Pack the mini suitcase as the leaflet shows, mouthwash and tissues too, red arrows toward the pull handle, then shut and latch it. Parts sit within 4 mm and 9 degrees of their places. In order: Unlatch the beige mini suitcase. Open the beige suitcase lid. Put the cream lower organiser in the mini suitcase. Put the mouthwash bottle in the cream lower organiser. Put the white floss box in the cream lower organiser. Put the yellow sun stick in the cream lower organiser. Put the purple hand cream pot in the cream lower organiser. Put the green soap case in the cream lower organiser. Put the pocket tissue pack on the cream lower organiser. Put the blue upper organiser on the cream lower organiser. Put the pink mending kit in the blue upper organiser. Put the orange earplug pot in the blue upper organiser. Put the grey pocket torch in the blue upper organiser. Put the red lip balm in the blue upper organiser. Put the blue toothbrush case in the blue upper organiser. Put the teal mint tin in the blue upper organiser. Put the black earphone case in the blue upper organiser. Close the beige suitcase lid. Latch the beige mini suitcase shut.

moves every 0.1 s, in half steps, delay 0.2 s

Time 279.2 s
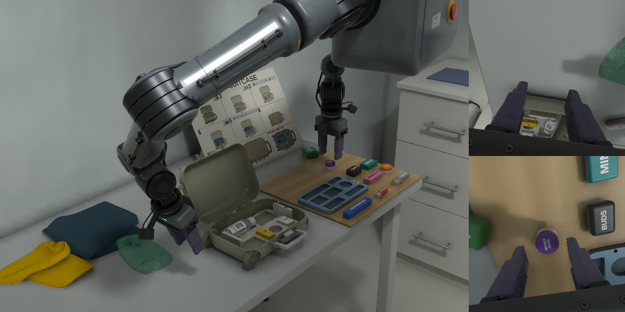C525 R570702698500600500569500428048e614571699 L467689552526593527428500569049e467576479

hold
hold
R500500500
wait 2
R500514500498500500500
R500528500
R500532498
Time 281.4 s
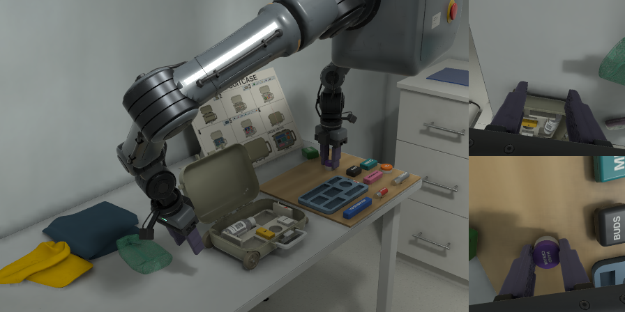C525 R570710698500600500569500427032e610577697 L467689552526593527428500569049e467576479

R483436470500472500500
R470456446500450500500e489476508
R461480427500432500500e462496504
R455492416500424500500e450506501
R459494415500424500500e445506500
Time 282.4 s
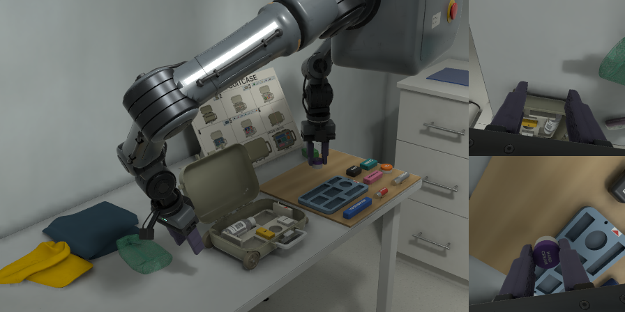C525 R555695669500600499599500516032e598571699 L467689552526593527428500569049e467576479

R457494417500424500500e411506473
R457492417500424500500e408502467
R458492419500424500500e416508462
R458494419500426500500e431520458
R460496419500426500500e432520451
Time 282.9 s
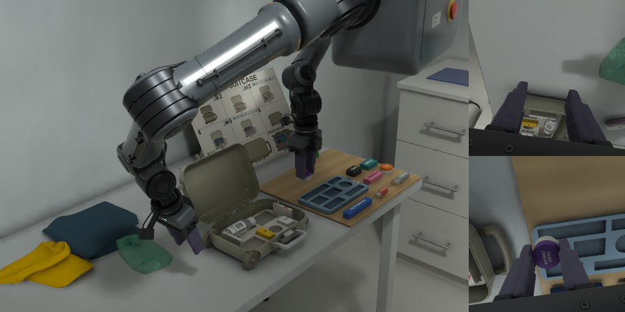C525 R543693645500600500562500578032e575574692 L467689552526593527428500569049e467576479

R457496417500424500500
R455496418500424500500
R458498419500424500500
R457500417500424500500
R457500417500426500500
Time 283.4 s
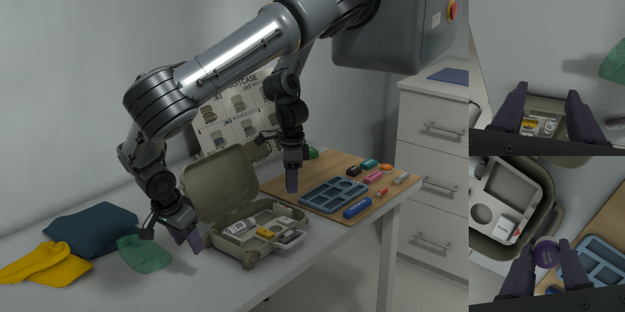C525 R531691622500600500493500600032e554577678 L467689552526593527428500569049e467576479

R460504423500428500500
R471522444498446500500
R483542466498468500500e494534460
R494546487500486500500e509542476
R499538496
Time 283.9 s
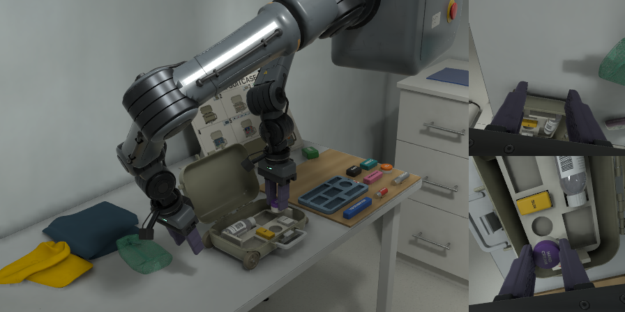C525 R520694602500600500433500574032e538577657 L467689552526593527428500569049e467576479

R498522500
hold
hold
hold
R500508500e506510499
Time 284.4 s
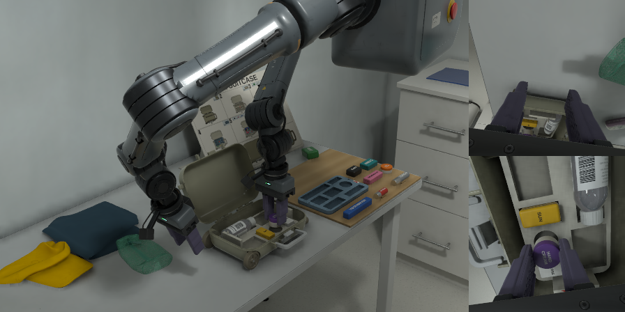C525 R519702600500600500428500570032e539584653 L467689552526593527428500569049e467576479

R500516498500498500500e510518499
R502518498e512522498
R500516500e512520498
R500514500
R500512502500500502510
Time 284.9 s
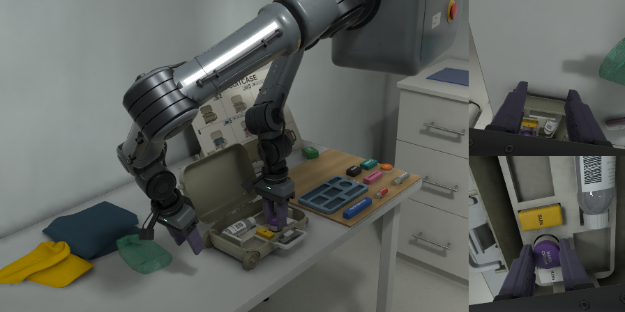C525 R519705600500600500428500569032e541587653 L467689552526593527428500569049e467576479

R500508500500500502506
hold
hold
hold
hold
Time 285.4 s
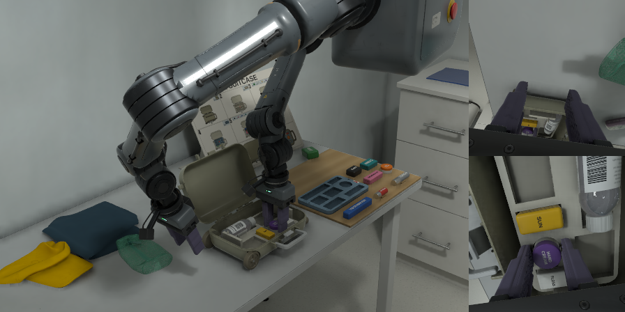C525 R519707600499600500428500569043e542589652 L467689552526593527428500569049e467576479

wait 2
R500480500
R503458504500502500500
R513442516500508498500
R527436532502518498504
R554458563504536497500
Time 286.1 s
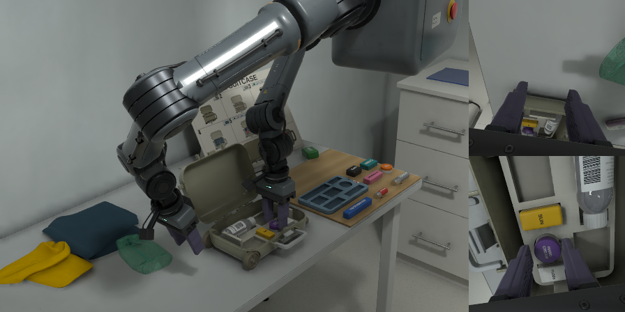C525 R520703600499600500428499570038e541587655 L467689552526593527428500569049e467576479

R576488592504552497506
R586502607504560497500
R583502609503560495503
R567502613503560495500
R550504622503562495500
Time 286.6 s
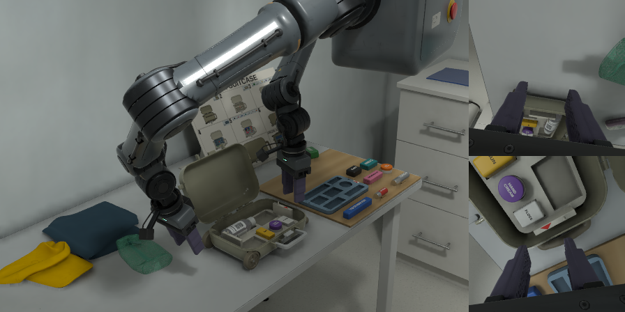C525 R535694619502600502459499591044e555582676 L467689552526593527428500569049e467576479

R535506628501562494500e585470556
R521508630501560494503
R515508631501558494500
R515506629499558494500
R515506631499560496500
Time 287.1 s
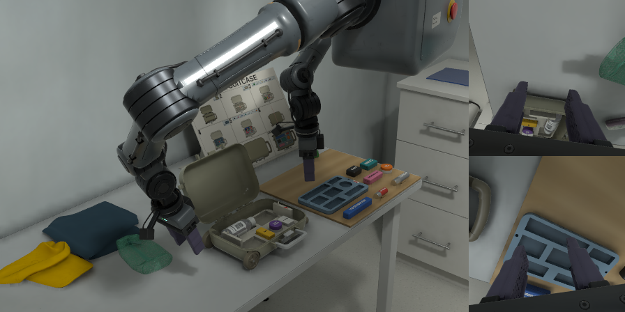C525 R548695653508600501518497598050e580576694 L467689552526593527428500569049e467576479

R515506631501560496503
R515508629501558494500
R515508629499558494500
R513506631499558494500
R513506629501558494503
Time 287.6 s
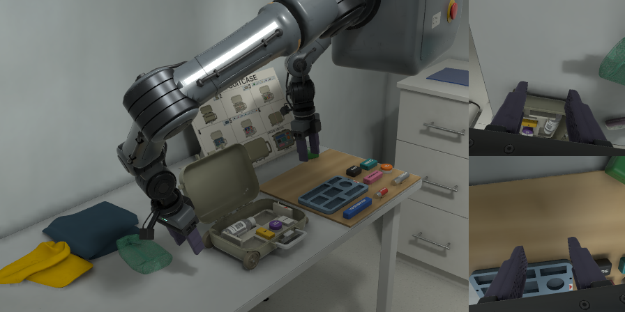C525 R553697690512599495568495573053e593573698 L467689552526593527428500569049e467576479

R511510614501552496500
R510516596501544496500e444530474
R507524562502528498500
R501528532502512500500
R503520510
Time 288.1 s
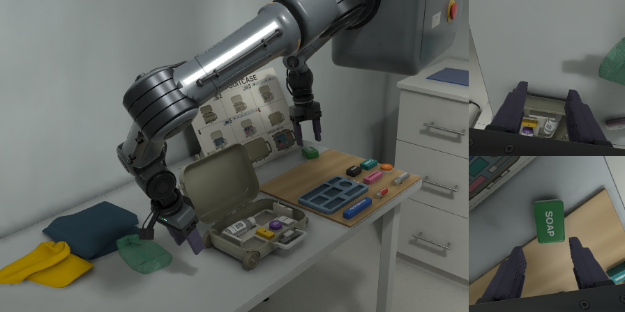C525 R556700723513598487595491529056e585579694 L467689552526593527428500569049e467576479

R500508502
R499500504502500500500
hold
R500502500
R506516499495500497500
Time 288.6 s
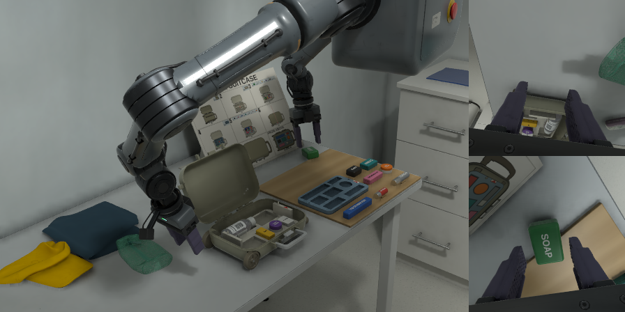C525 R556704727512598487597491524056e580584689 L467689552526593527428500569049e467576479

R506528499493500495500
R497530494495500497500
R497526494500500498478
R504518499
R504510501500500500500e504502501
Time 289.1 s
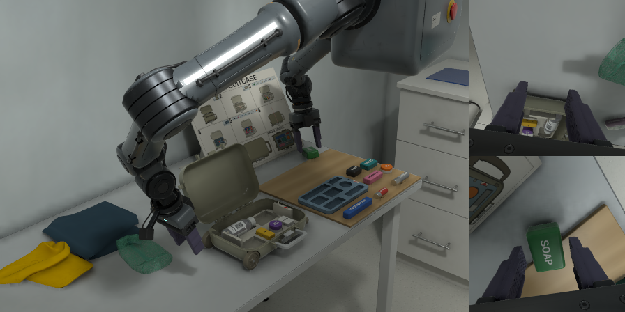C525 R557708726515598484596489524056e572595679 L467689552526593527428500569049e467576479

Re503496506
hold
hold
hold
hold
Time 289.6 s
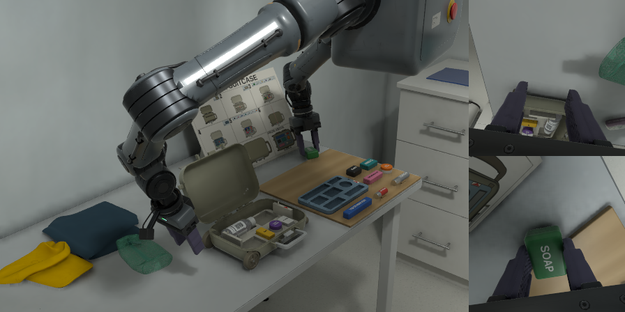C525 R557711726515597484596489524041e572596678 L467689552526593527428500569049e467576479

hold
hold
hold
R502500502
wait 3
R500482500
R502464498
R498452488500496500500
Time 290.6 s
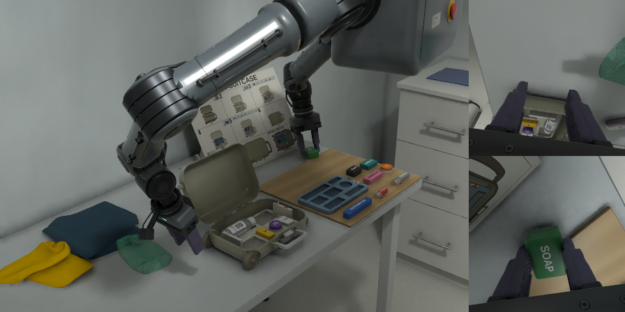C525 R558711726515597484596489524041e573596678 L467689552526593527428500569049e467576479

R495444477498490500500
R490446459498482502500e571442556
R485468425499470504500e574470536
R481484400501460504500e560484521
R479490386501456504500
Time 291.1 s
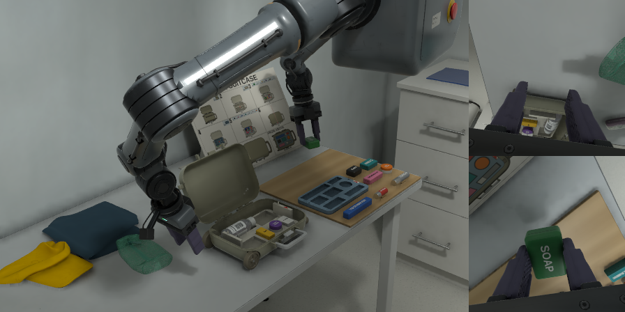C525 R557699721516598485594490531041e585580693 L467689552526593527428500569049e467576479

R477490384501454506500
R479492382501452506500
R478492380499452504500
R478492380499452504500
R477492382501452504500
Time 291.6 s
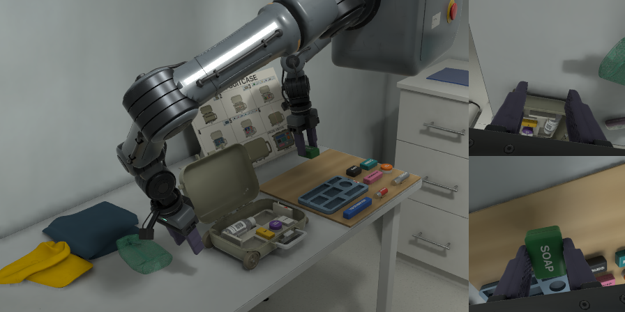C525 R551695691516599494573493568041e595577697 L467689552526593527428500569049e467576479

R478492380501454504500e453514483
R476492380501454504500e444514478
R473492383499452504500e435518471
R469494383499452504500
R457494387499452504500
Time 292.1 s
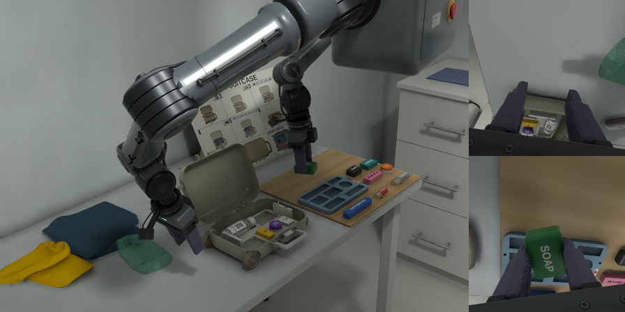C525 R545693657512599501536494593041e584581692 L467689552526593527428500569049e467576479

R447496389499452504500
R438500394497452505500
R434500397496452503500
R432500397496452503500
R430500397495454505500
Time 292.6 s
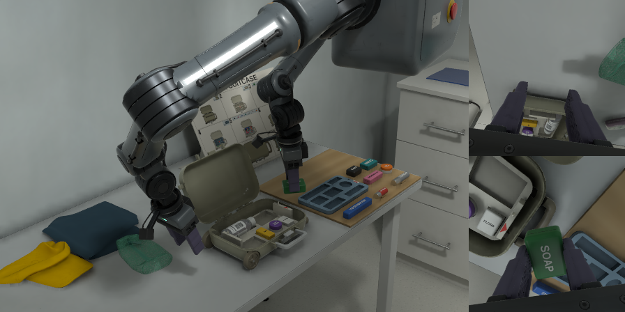C525 R532692626507600504489497599041e562587678 L467689552526593527428500569049e467576479

R432500399495454505500
R432500399497452505500
R432500399496454503500
R440504408496460503500
R461526439496472503500
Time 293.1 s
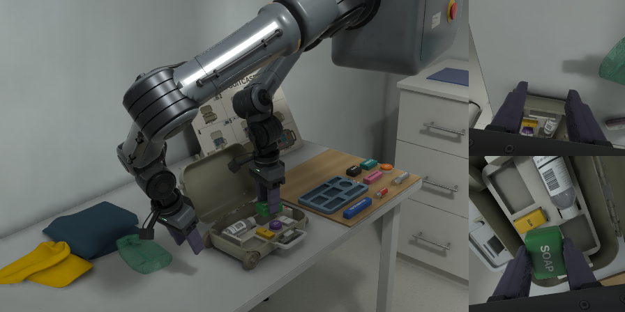C525 R513692597502600502446499584041e542589653 L467689552526593527428500569049e467576479

R481544470498484502500
R495546493
R498536500
R498520500
hold
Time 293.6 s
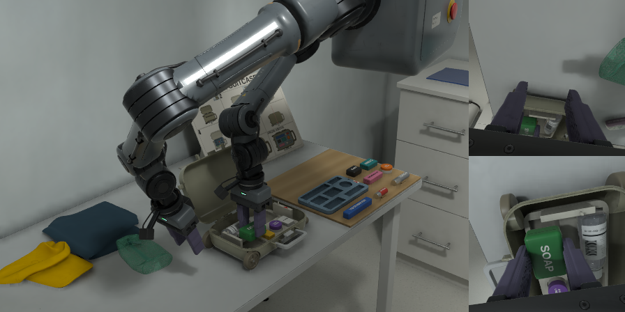C525 R503700582501600501428500569041e536591635 L467689552526593527428500569049e467576479

hold
R500500502
R500506500
R498512500498500500500
R498514498
